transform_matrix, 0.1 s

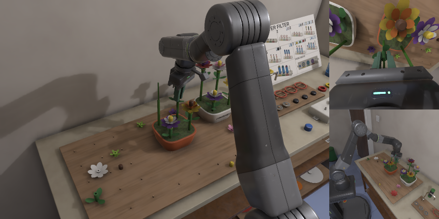R 662 82 182, 11 11 -99, -69 73 0, 15. Base. Camera -200 301 794, 78 -15 -60, -19 -98 0
matrix: -0.718 -0.688 0.109 0.662 -0.680 0.726 0.106 0.082 -0.152 0.002 -0.988 0.182; gripper: 0.015
base: 0.000 0.000 0.000

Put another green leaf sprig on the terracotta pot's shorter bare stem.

matrix: -0.718 -0.688 0.110 0.662 -0.679 0.726 0.106 0.083 -0.153 0.001 -0.988 0.181; gripper: 0.028
